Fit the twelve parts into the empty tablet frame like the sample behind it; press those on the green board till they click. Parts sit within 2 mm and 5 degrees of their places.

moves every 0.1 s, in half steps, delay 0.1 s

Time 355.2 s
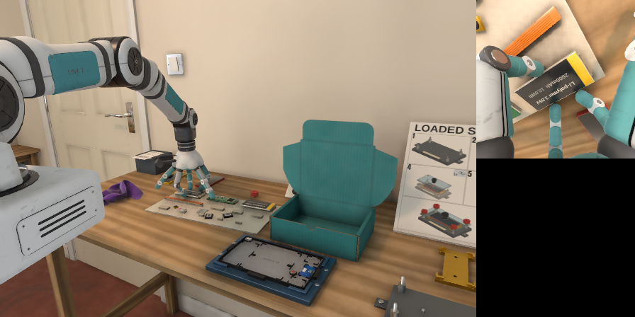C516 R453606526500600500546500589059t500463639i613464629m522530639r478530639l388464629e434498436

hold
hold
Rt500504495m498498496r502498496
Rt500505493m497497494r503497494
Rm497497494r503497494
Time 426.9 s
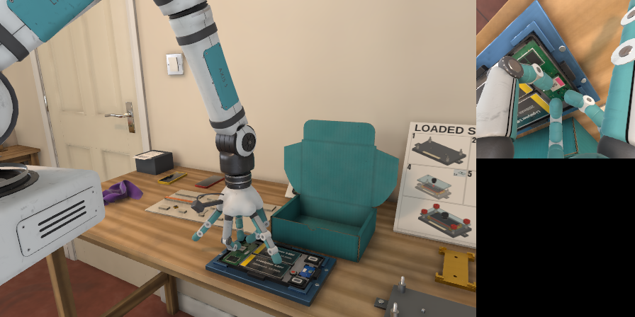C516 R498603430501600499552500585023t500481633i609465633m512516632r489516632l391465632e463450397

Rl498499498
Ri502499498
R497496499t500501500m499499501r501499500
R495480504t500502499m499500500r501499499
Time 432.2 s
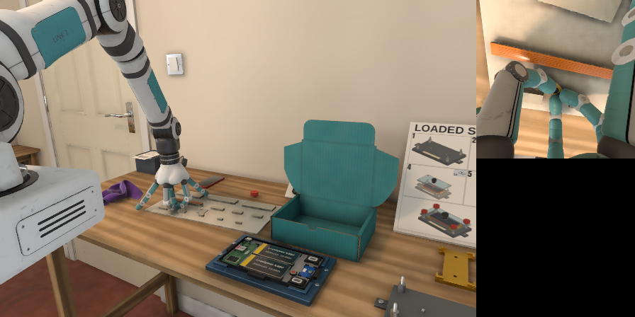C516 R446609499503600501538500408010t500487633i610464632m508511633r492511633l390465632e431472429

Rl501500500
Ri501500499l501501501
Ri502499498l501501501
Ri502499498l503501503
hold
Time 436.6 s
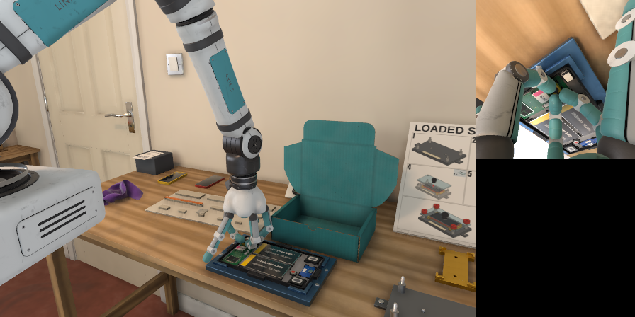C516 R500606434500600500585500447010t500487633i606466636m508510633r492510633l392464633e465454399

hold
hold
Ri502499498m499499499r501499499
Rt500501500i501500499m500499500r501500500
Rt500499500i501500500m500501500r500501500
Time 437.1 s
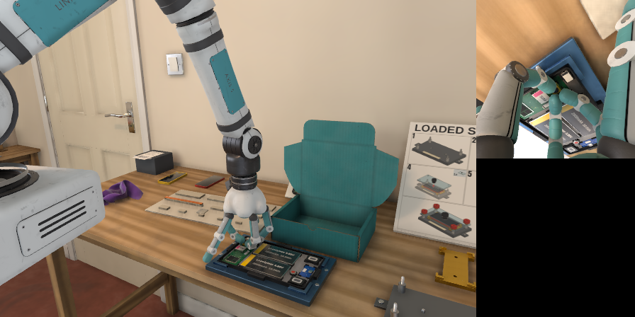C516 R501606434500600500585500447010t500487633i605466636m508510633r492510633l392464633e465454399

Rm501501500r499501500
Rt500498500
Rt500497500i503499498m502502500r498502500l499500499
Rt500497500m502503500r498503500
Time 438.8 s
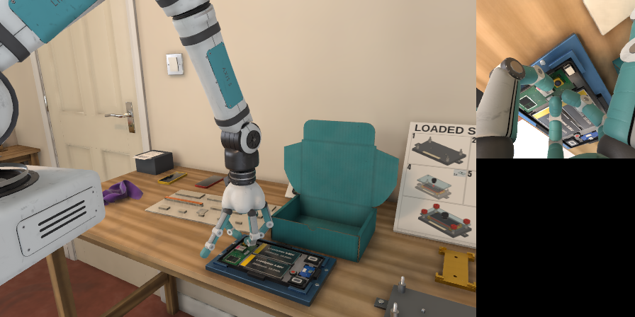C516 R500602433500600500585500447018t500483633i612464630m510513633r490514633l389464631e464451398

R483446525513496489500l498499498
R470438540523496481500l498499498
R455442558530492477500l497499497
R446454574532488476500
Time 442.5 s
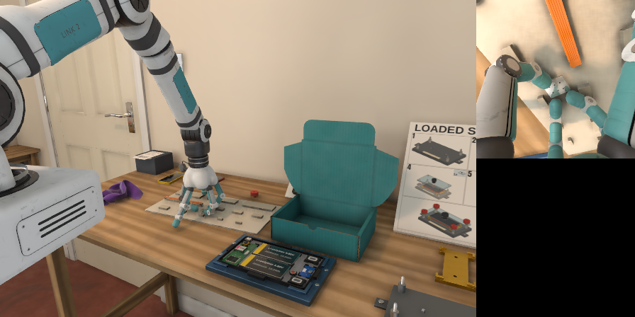C516 R468609489501600503597500475027t500479633i612464629m513517633r488517633l388463630e444469424

Rt500501498i498500502m500500499r501498498l501501501
Rt500502498i496501503m499499499l501500501
Ri496501504r501498499l501500501
Rt500502500i497501503
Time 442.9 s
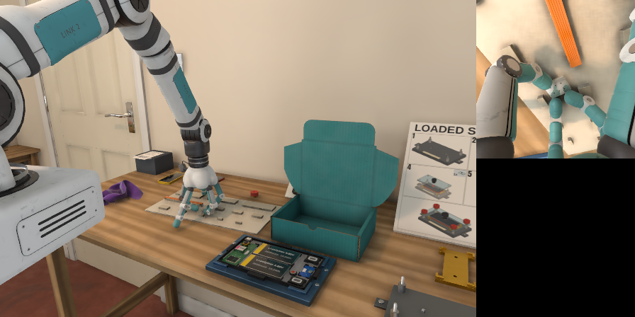C516 R468609489501600503597500475025t500479632i611464631m512516632r489516633l390464632e444469424

Ri498501502
Ri499500500r501497499
hold
R499492498i499500500l501500500
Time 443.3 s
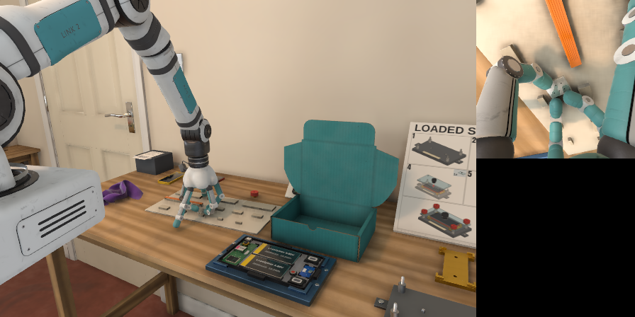C516 R468609489501600503597500475024t500480633i607465634m511515632r489517633l390464632e444469424

R501484497
R502470493
R504456486504498499500l502501502
R511438471515490495500
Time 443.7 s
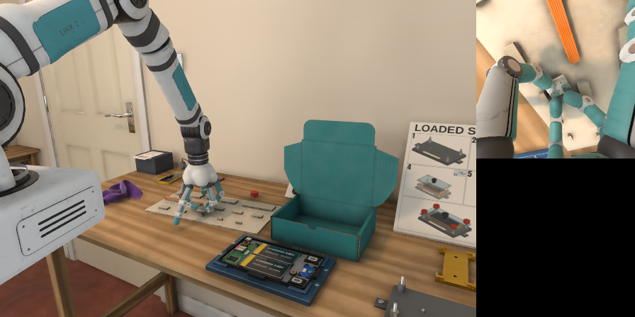C516 R468605488501600503597500475024t500480633i607465634m511515632r489517634l392464633e443467423

R519428451523482488500
R525432427529468479500
R530442411531454472500
R536456403517444471500
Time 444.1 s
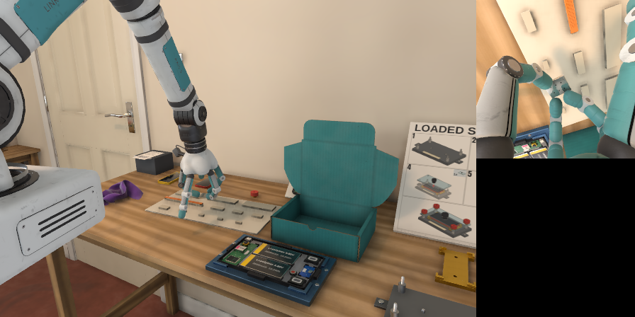C516 R472591479509598519599494489024t500480633i607465634m511515632r489516634l393465635e442449410

R539470399499438473500
R540484397486434473500
R540494397480432473500
R541504394475430477500
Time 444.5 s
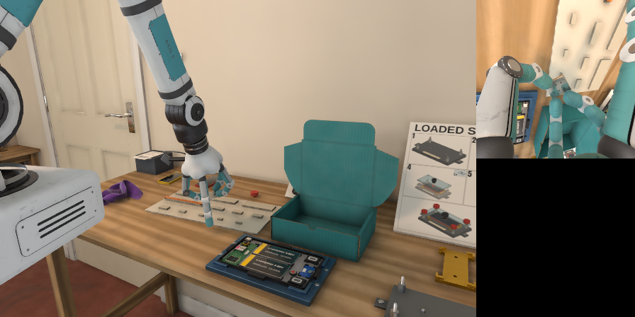C516 R480584458517594529591473533024t500480633i607465634m511515632r489516634l394465635e443437395

R543514394472432482500
R538520408472444493500
R530522428470460504500
R527524439470468511500
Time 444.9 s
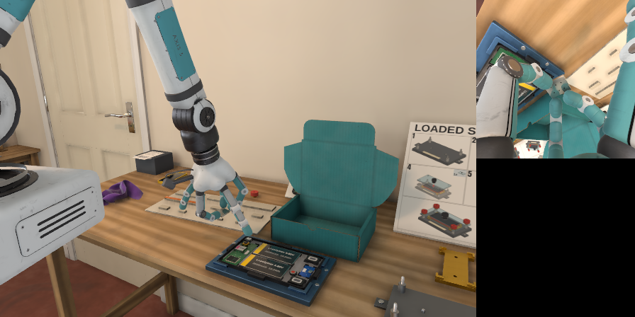C516 R488587436517597520560474575024t500480633i606465634m511515632r489516634l394465635e448435388

R524530443472472512500
R524542443477476512500
R521544450484484510500
R513538466491492505500
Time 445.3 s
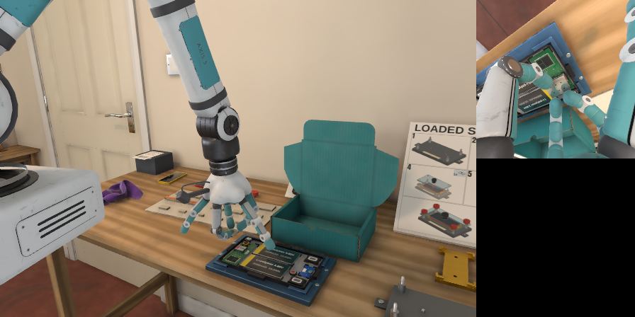C516 R494594423506600503543495590023t500480633i606465634m511515632r489516634l394465635e457441389

R504524482
R502510493
R499502498500500500500
hold
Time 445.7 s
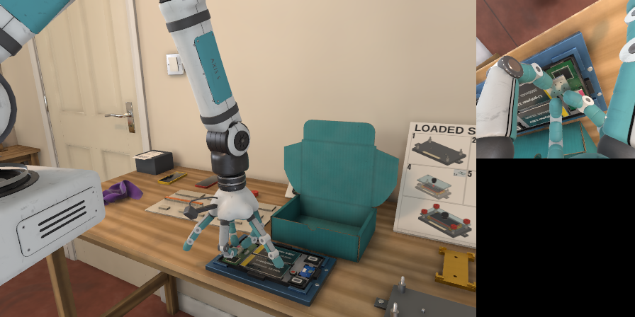C516 R495600418503600499539500592023t500480633i606465634m511515632r489516634l394465635e462445391

hold
R494506502
R489514506500502500500
R491516505
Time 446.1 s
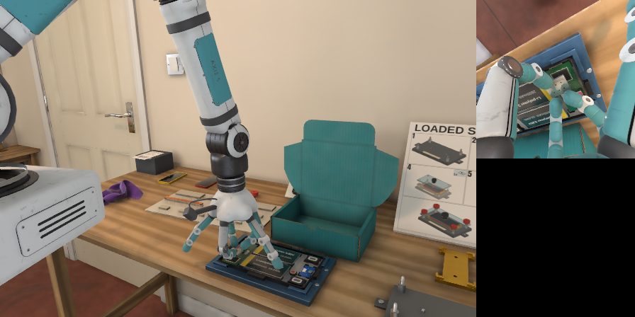C516 R495601419503600499540500592023t500480633i606465634m511515632r489516634l394465635e462445391

R494516502
R497512499
R499508498
R499504498
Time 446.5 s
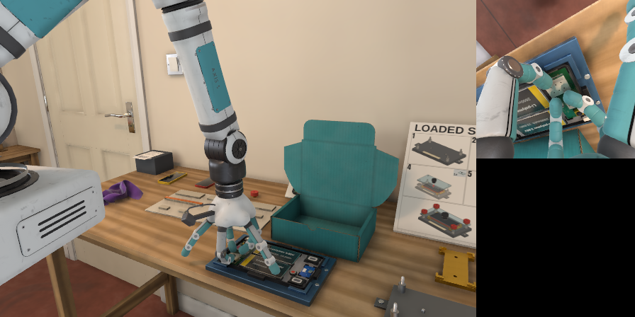C516 R494605419503600499540500592023t500480633i606465634m511515632r489516634l394465635e463448394

R499502498
Rt500501499
Rr501499499
Rt500502500i506498495m499499501r501500500l494498494
Rt500501500i505499497m500500501r501500500l495499496
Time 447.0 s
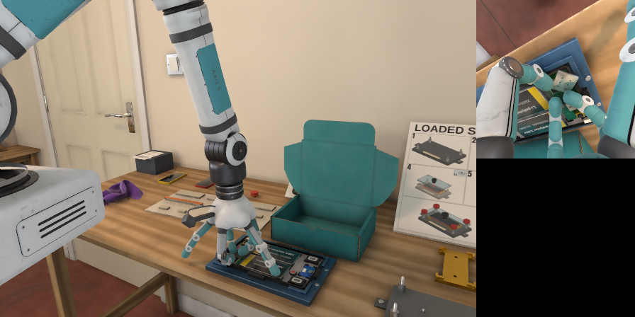C516 R494605419503600499540500592021t500481632i606465634m511515632r490514632l394465635e464448394

Ri502500499l498499498
Ri502500498l497499498
Ri501500499m500499500l499499499
Rt500498500m501501500r499501500
Rt500496500i501499499m502503500r497504500l499500499
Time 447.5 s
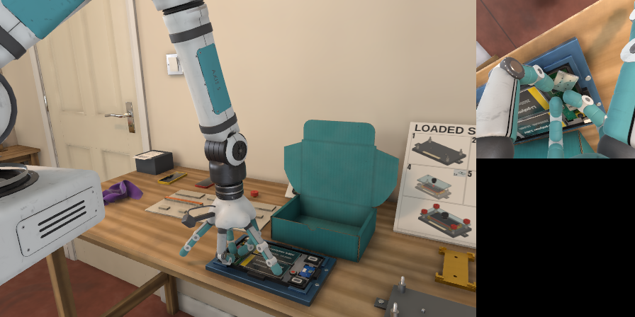C516 R494605419503600499540500592019t500482632i612464630m511515633r490514632l388464630e464448394

R499492498t500495500m503504500r496505500
R501482497
R505460496
R507450495m501501500
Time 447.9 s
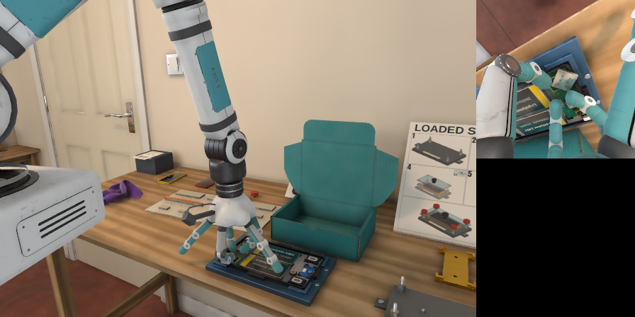C516 R494604419503600499540500592029t500478632i612463629m513518632r487518632l387464629e463447393

R505468496
R501490497
hold
hold
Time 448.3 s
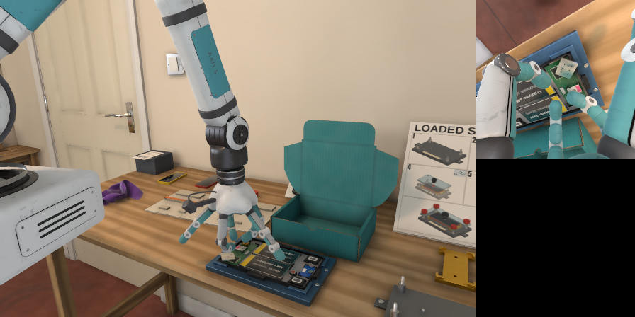C516 R495597419503600499540500592031t500477632i612463629m514519632r486519632l387463629e460443390

hold
hold
R497500499
hold
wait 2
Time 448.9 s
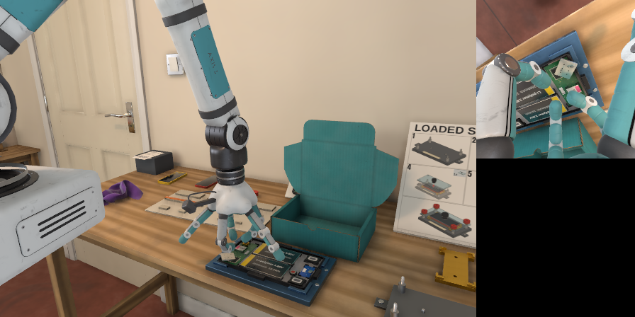C516 R495597419503600499540500592031t500477632i612463629m514519632r486519632l387463629e460443390

R496498495501512502500t500497500m501502500r498502500
R492498494501528504500t500495500m502504500r497503500
R492498494503546503500m502503500
R492498494503558501500
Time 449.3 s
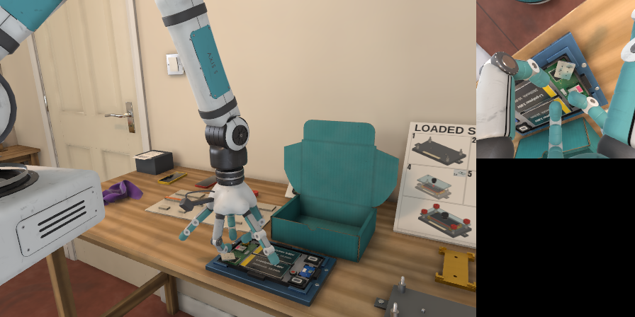C516 R494597418501600499553500585037t500473632i612463629m515521632r484521632l387463629e460443390

R492500494501568504500
R492500496500574506500
R494502496500568511500
R496502495499556515500
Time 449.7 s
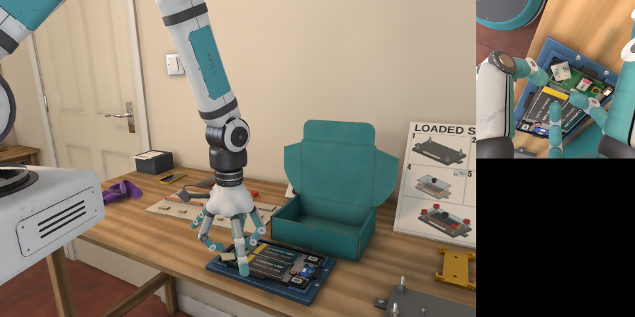C516 R492597418497600500588502547039t500472632i612463629m516522633r484522632l387463629e460443389

R497502497498540513500
R497504497499526509500
R497502497500514506500
hold
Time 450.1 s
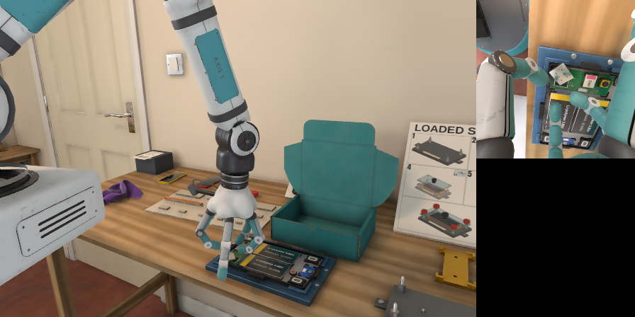C516 R491599417489599501597511521039t500472632i612463629m516522633r484522632l387463629e463444389

hold
hold
R497514510499498498500
R495530517
R496530514
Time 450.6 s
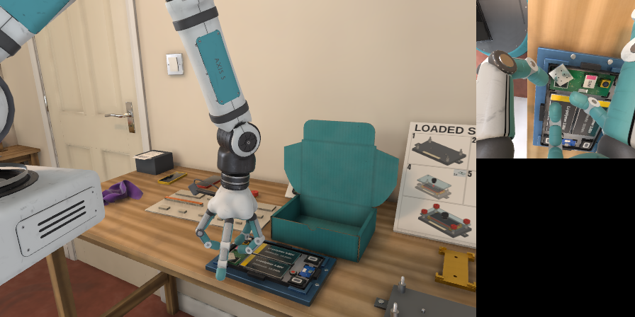C516 R491600418488599501597511520039t500472632i612463629m516522633r484522632l387463629e464446390

R498520505
R498514501
R500508500
R499504498
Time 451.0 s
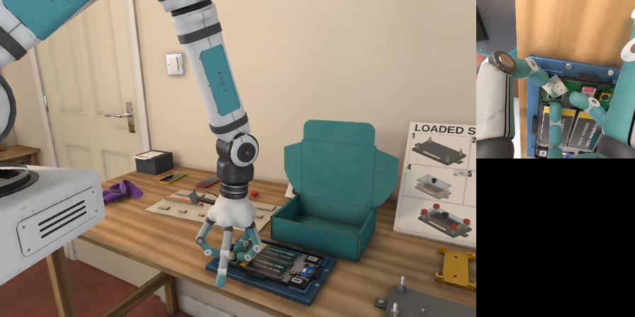C516 R490605420489599501597511520039t500472632i612463629m516522633r484522632l387463629e466450393

hold
hold
R499498498t500502500m499499500r501499500
Rt500505500m497496500r503497500
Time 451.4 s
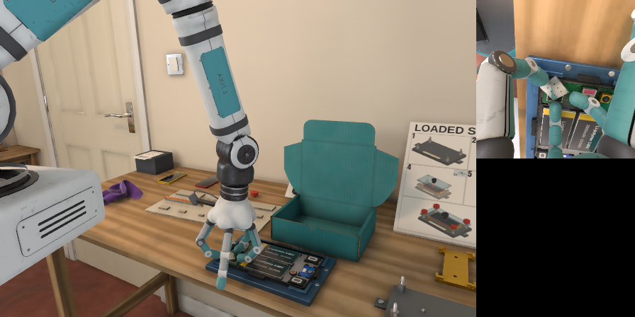C516 R490606420489599501597511521039t500472632i612463629m516522633r484522632l387463629e467450393

hold
Rt500504500m497496500r503496500
Rt500504501m497496500r503496500
hold
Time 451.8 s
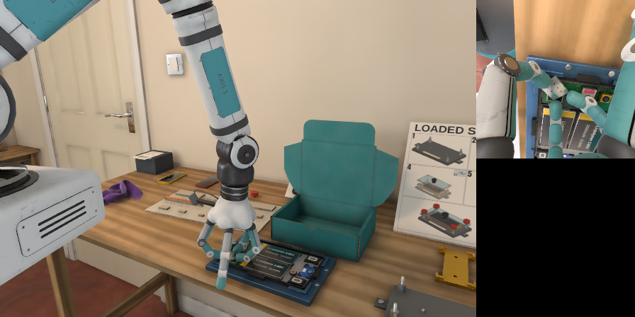C516 R491606420489599501597511521030t500477632i612463629m513518633r486519632l387463629e467450393

Rt500500499i499501501m499499499r500499499l502500502
Ri497501503l503501503
Ri496502504l504501504
Rr501500499l502501502
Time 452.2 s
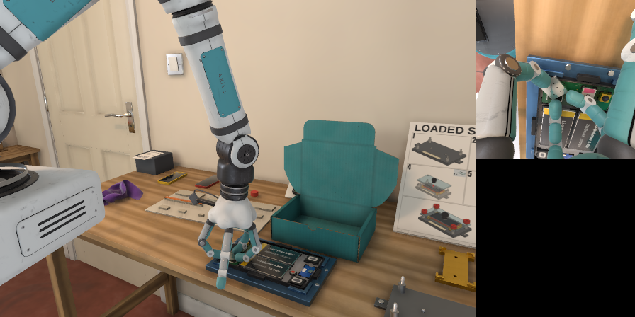C516 R491606420489599501597511521030t500477633i612464630m513518633r486518633l388464630e467450393

hold
Ri498500502
hold
Ri499500500
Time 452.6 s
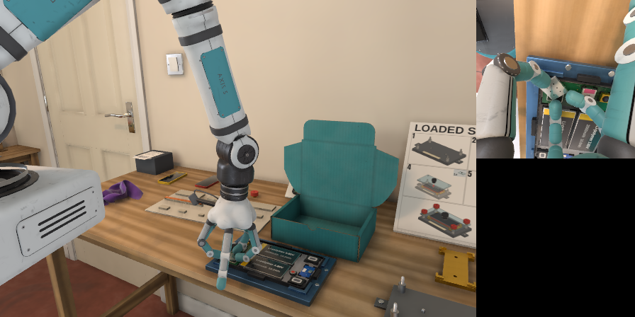C516 R491606420489599501597511521030t500477632i608465633m513518633r486518632l390464632e467450393

R499492498i501500499
R499484498499502498500i501500499m500499499
R499484498499508492500i499500500
R497486499500516487500
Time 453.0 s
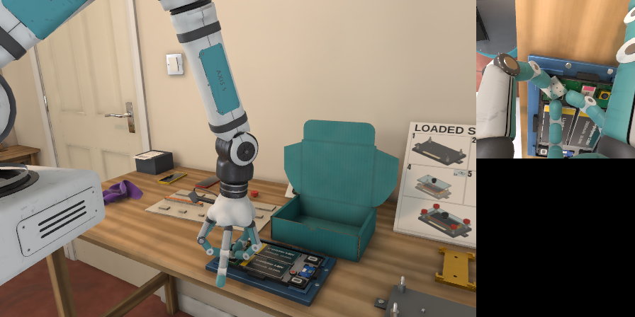C516 R491604420490600500598510519030t500477632i608465633m513518633r487519632l390465632e466449393

R497486499497530486500
R499486496497544486500
R502488493499556492500
R504490492499560498500
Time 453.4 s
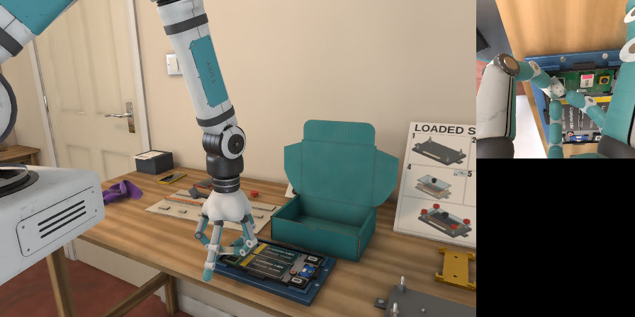C516 R491601420500600500600500493030t500477632i606465634m513518633r487519632l390465632e461445392

R506492492500556500500t500501499
R505494490500548500500
R504498488500534500500r500499500
R503500490500522500500
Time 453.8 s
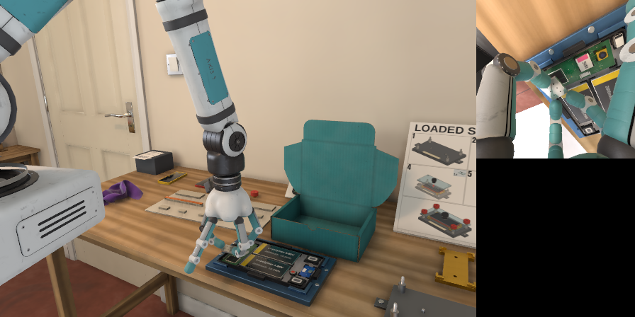C516 R492600418500600500589500455030t500477632i606465634m513518633r487519632l390465632e461444391

R502500493500512500500
hold
hold
hold
R502506506
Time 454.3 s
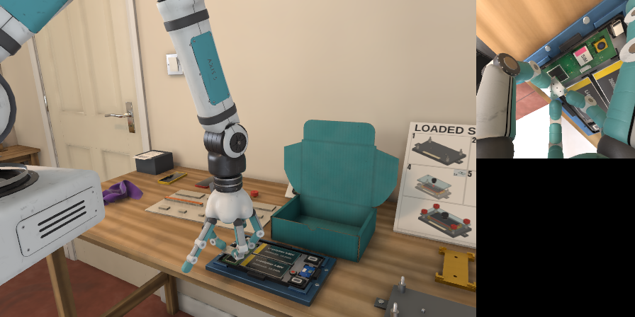C516 R492600417500600500585500448030t500477632i606465634m513518633r486518632l390465632e462444390

R506516511
R505520507500502500500
R503516501
R500510500
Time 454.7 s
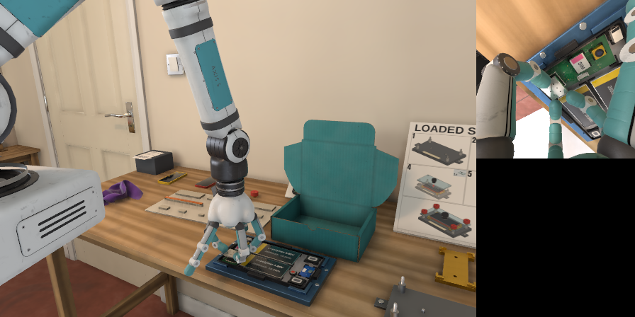C516 R493604419500600500585500447030t500477632i606465634m513518633r486518632l390465632e463447392

R499508498
R499506498
hold
hold
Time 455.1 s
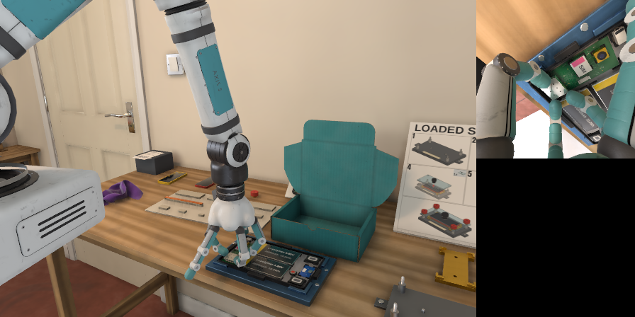C516 R493606419500600500585500447030t500477632i606465634m513518633r486518632l390465632e465449393

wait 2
Rt500501500m500499500
Rt500499500m500501500r500501500
Rm501501500r499501500
Rt500498500m501502500r499502500
Ri503499498m502502500l499499499
R499496498i504499497m501502500r499501500l498499498
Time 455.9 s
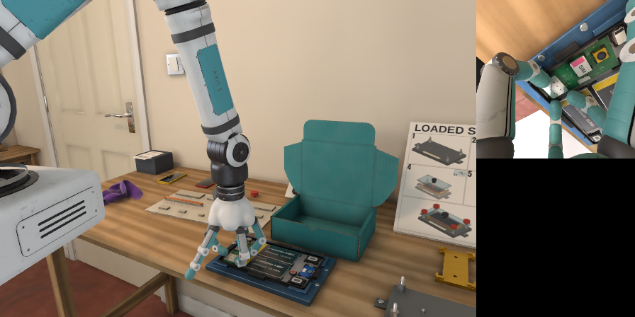C516 R493606419500600500585500447033t500475632i606465634m514519633r486520632l390465632e465449393

R499492498i504499497
R497476497i504499497l498499498
R495454493
R495454491
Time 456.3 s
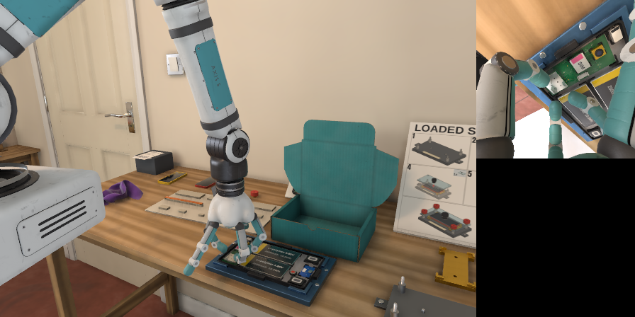C516 R493602419500600500585500447035t500475632i612464630m515520633r485520632l389464631e463447392

R496476495
Rl499500499
hold
hold
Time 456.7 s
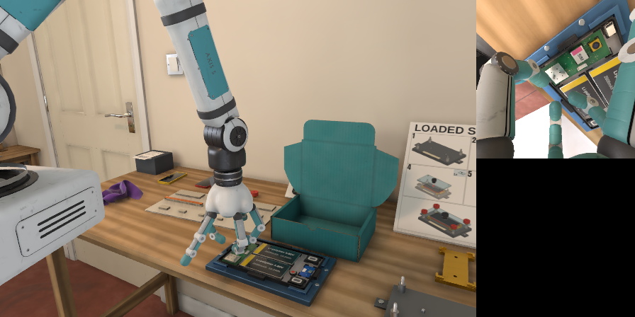C516 R493597418500600500585500447035t500475632i613463629m515520633r485520632l388463630e460443389

Rt500503502i496501503m500500502r500500502l501501501
Rt500515506i479508516m502503511r499503511l516507512
Rt500532506i446521526m499499518r503500518l551521525
Rt500543497i427528522m498498517r503500517l565527522
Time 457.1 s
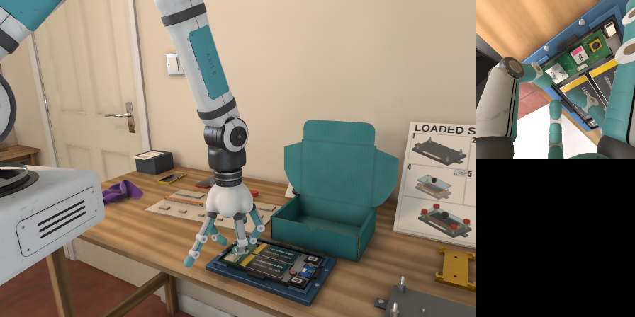C516 R493598418500600500585500447032t500484637i601468639m516523640r484522640l400468640e460443389

Rt500535492i434525511m497497511r504499511l555523511
Ri459515501l532513501
Rt500507495m499499501r500500502l516506499
Rt500501499i491503498m499499499r500499500l502501500
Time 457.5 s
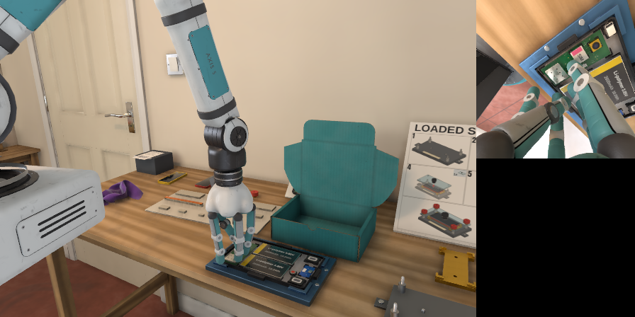C516 R493598418500600500585500447035t500523632i531494657m515522655r487523655l467496657e460443389

Rt500495504i488503491m497496493r502496493l507500493
Rt500485511i494499476m498497477r502495476l510499478
Rt500482512i502496460m501500461r498499460l505496458
Rt500485509i509494465m503504462r495504465l497495463
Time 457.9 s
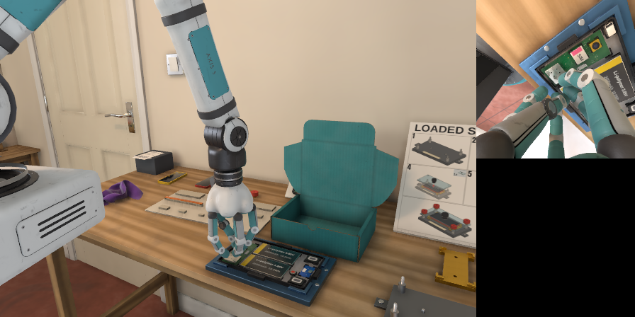C516 R493598418500600500585500447022t500518636i515498639m512514641r488516641l481497643e460443389

Ri509495480m503507475
Rt500493504m502505493r498504493
Rt500495503i503499497m503504497r498503497l496498497
Rt500496502i502499496r499502496l498499497
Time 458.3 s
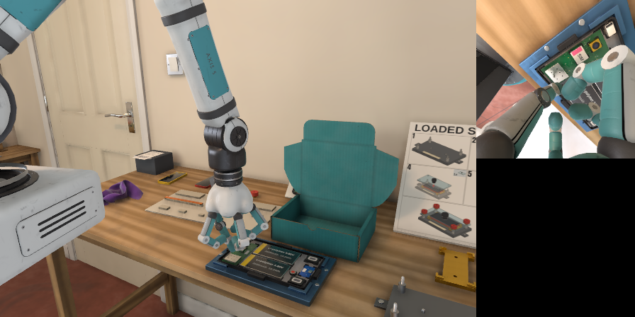C516 R493598418500600500585500447020t500503645i524492612m515520610r485521612l476493612e460443389

R499496498500506500500i501500497m501501498l499499496
R499490496500520500500
R499488496500538500500
R499490496502556499500
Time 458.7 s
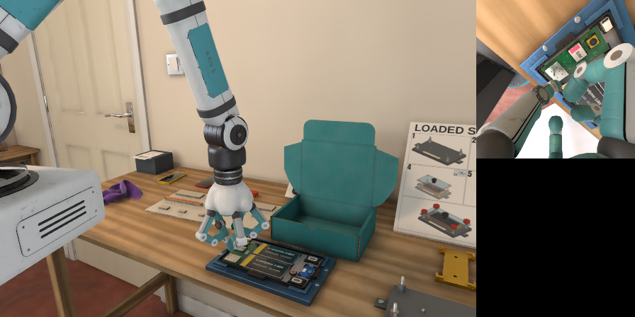C516 R492596418500600500579500439020t500500647i525492608m516522608r484522608l475492608e460442389

R498490494504568501500
R497492492508578504500
R495494491512572504500
R495496491517554505500
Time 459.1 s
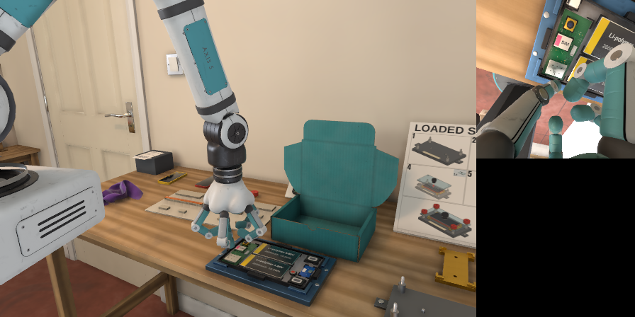C516 R492595417499600504537504407020t500500647i525492608m516522608r484522608l475492608e459440387

R497498491520542503500
R497498491518532504500
R497498491516524503500
R498500494510514503500
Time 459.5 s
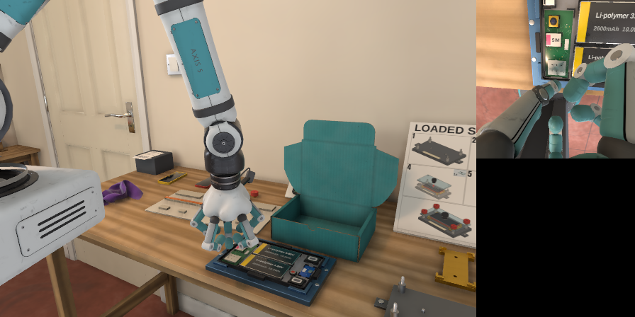C516 R491594416499598518507518402020t500500647i525492608m516522608r484522608l475492608e460439382

R497500497
hold
hold
R505518509
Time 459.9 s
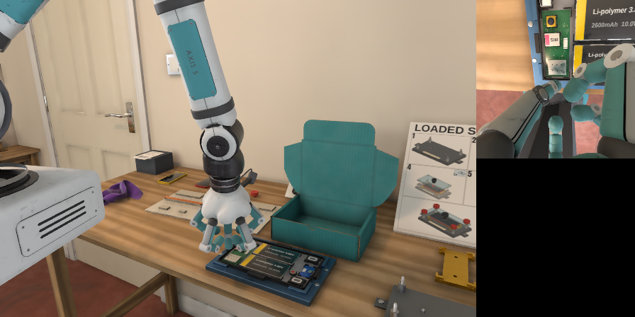C516 R491595415499598520503520402020t500500647i525492608m516522608r484522608l475492608e461439381

R511536519
R509532518
R505518509
R500512500
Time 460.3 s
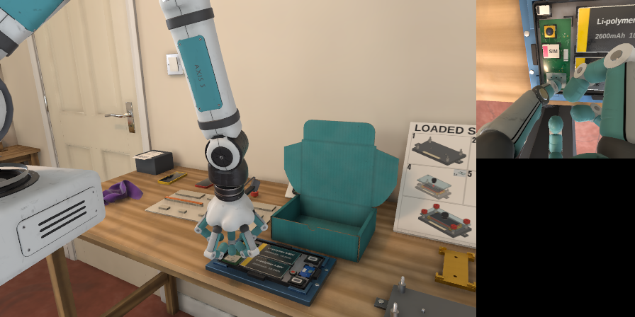C516 R493601419499598520503520402020t500500647i525492608m516522608r484522608l475492608e465443385

R499512498
R499510498
R499514498
R499518498
